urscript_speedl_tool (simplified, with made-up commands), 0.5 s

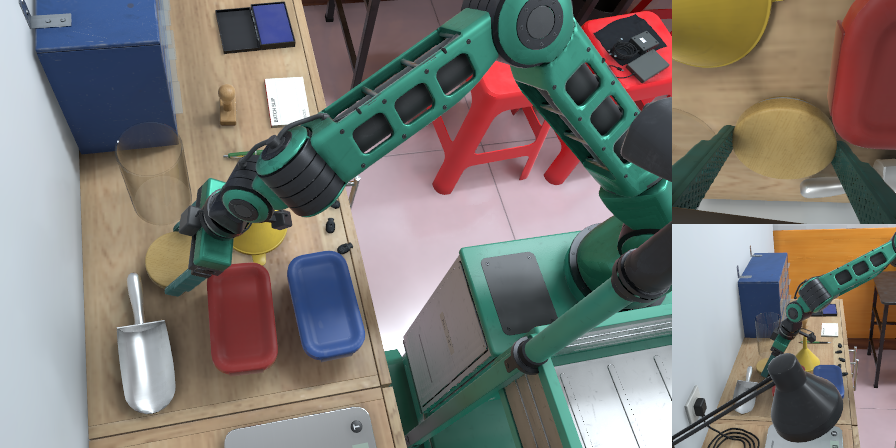R -144 965 410, -44 90 1, -1 0 -100, 97. Camera 997, 10 89 45, 99 -12 0

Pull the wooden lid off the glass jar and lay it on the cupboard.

speedl(in_tool([0.003, -0.001, 0.009, 0.00, 0.00, 0.02]), a=5)
rq_move(28)
